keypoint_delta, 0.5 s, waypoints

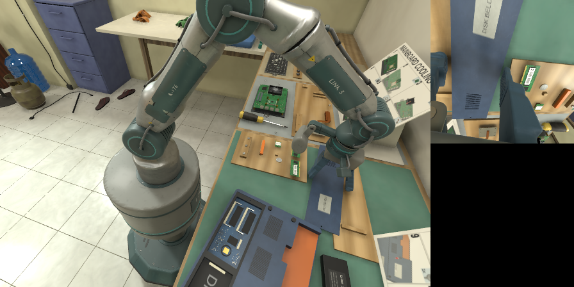R 325 518 374, -8 99 11, -88 -12 45, 90. Base. Camera 1360, 1 72 70, 100 -2 0

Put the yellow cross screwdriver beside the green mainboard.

R502511498499500500500500502
